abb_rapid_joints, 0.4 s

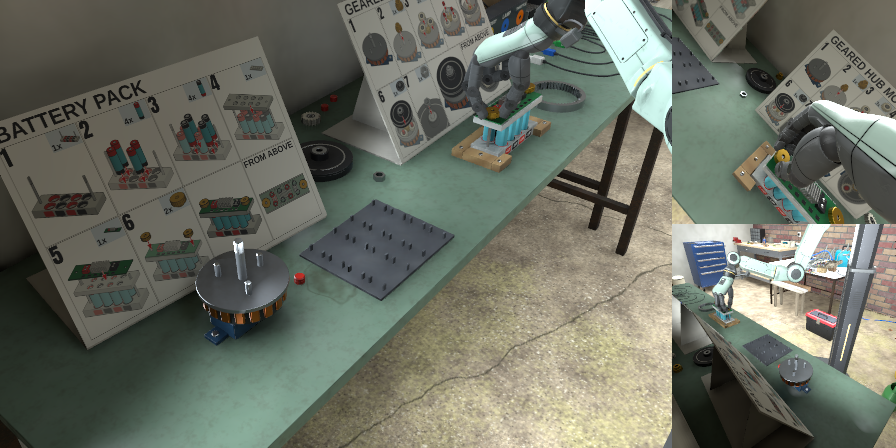R joints -18 17 90 30 -86 -52, 561 277 98, 0 0 -100, 27 96 0, 16, tips 14 38 148, 31 71 149, 8 76 150, -14 51 68. Torso joints 745. Base. Camera -537 393 642, 79 12 -60, 14 -99 -1
MoveAbsJ [-18.2,17.0,90.5,30.0,-85.6,-52.4], vmax, fine, tool0;
g_MoveTo 16.1;
Set_thumb [13.7,38.5,148.1];
Set_index [30.9,71.5,149.3];
Set_middle [8.5,75.8,150.1];
Set_ring [-13.8,50.7,68.1];
Set_torso [744.5];
Set_base [0.0,0.0,0.0];

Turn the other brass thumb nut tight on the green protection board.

MoveAbsJ [-20.4,13.2,95.8,22.3,-79.1,-36.5], vmax, fine, tool0;
g_MoveTo 0.4;
Set_thumb [26.1,69.7,136.9];
Set_index [28.4,59.4,144.8];
Set_middle [7.4,59.5,142.0];
Set_ring [-13.8,51.7,67.1];
